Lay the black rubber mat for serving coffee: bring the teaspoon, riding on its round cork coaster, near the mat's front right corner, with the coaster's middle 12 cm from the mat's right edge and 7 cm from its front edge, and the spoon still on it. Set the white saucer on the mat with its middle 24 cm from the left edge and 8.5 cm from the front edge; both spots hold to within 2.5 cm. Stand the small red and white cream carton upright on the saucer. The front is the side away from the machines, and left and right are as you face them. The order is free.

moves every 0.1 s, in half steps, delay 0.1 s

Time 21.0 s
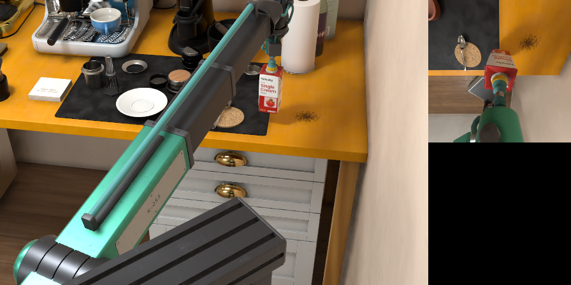C538 R530715610500600499600500506000e517671588

R391498520
R393498521
R390498522
R390498522
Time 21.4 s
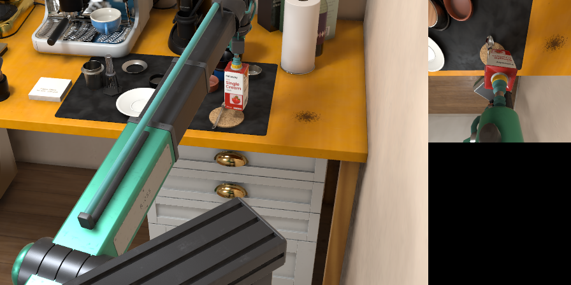C538 R507715615500600500600500506000e496671592

R393498521
R392498523
R395498521
R392498523
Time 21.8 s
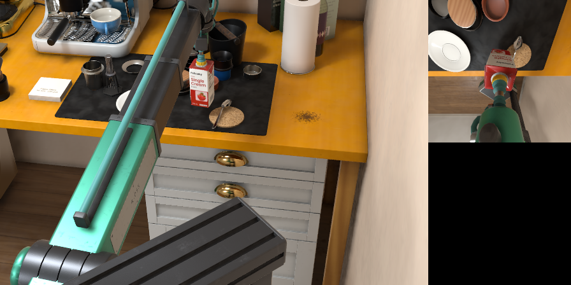C538 R483715619501600500600499506000e476671596

R390498522
R395500521
R395504519499500502500
R400512519
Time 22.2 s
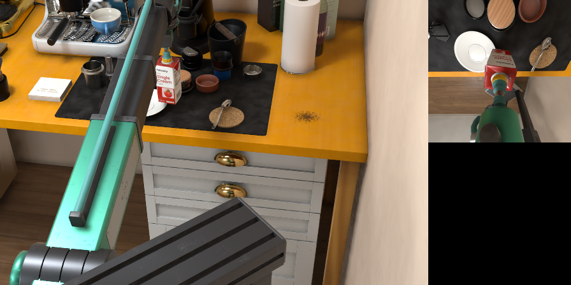C538 R460715624500600500600500506000e455671600

R422528515
R451540510
R477536505
R491526501
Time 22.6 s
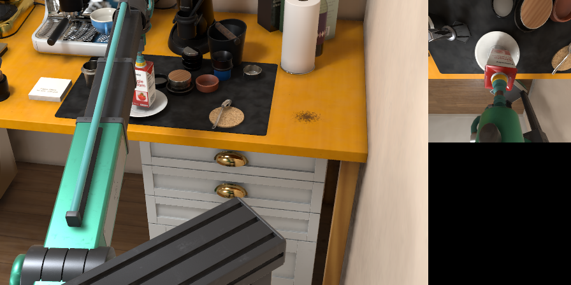C538 R445722627500600499600500506000e444678602

R500514500
R503510499500500500530
hold
hold
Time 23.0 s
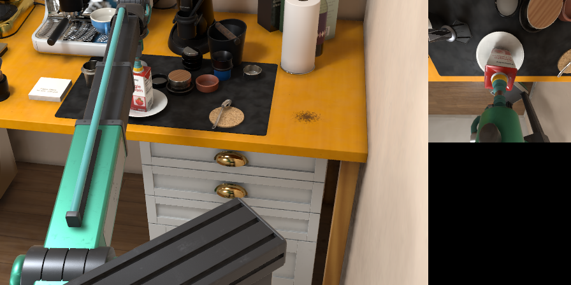C538 R444724627500600500600500506000e444679602

hold
hold
hold
R502504501
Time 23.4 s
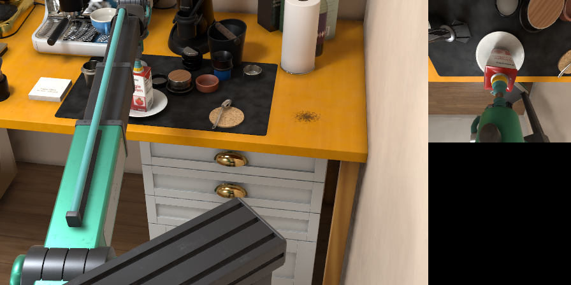C538 R445725627500600500600500506040e444680602

hold
hold
R502484501
R503460499
R500432487
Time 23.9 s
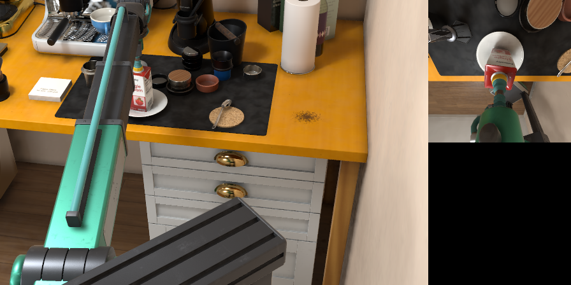C538 R445721627500600499600500506040e444676602

R496416474
R492418453
R490432438
R490454444
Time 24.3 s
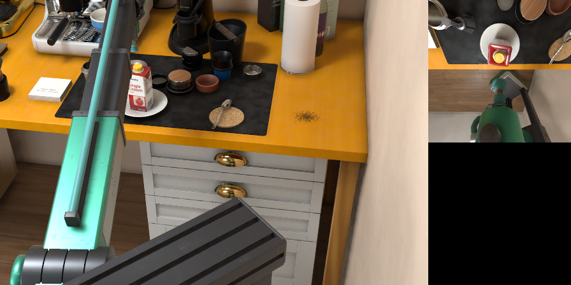C538 R443704617500600500600500506040e443662593

R494470460
R496486480
R498496493
hold
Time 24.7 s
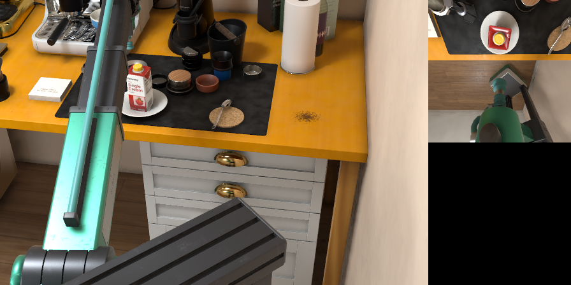C538 R442700612500600500600500506040e442658588

hold
hold
hold
hold
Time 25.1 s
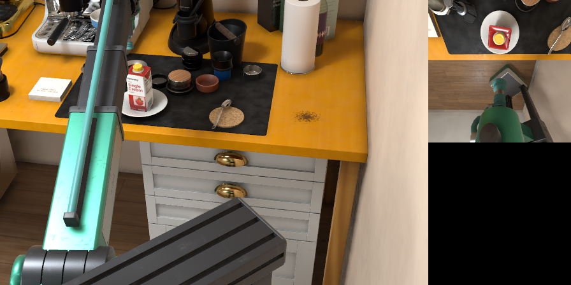C538 R442700612500600499600500506040e442658588

hold
hold
hold
hold
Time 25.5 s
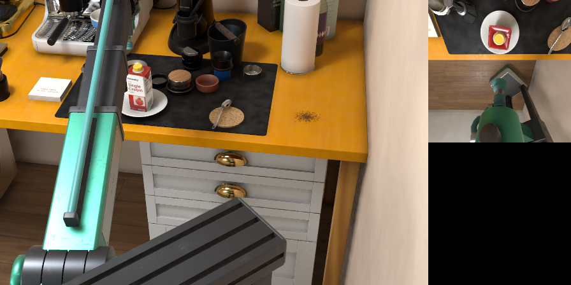C538 R442700612500600499600500506040e442658588

done
